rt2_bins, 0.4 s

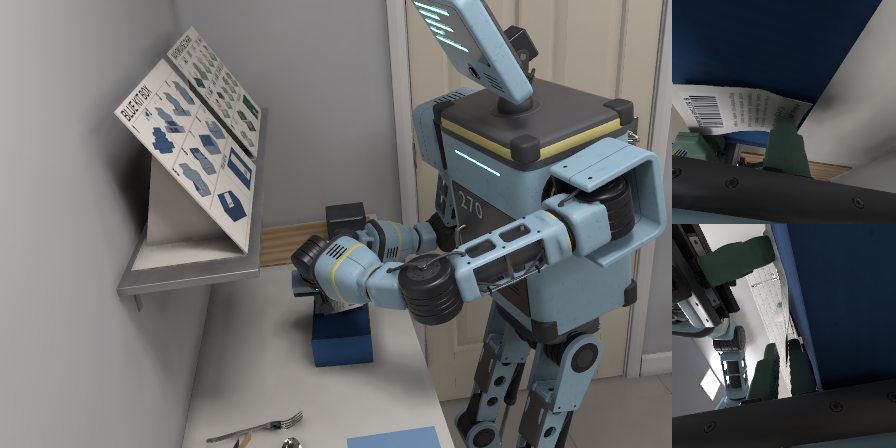R 333 -163 965, 21 97 -7, -7 -5 -100, 12. L 426 -164 961, -15 -50 -85, 94 -33 3, 0. Base. Camera 736 1066 1759, -26 -86 -43, -94 34 -11

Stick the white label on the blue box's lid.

0 119 87 140 115 121 128 227 126 129 137 128 128 128 255 128 128 128
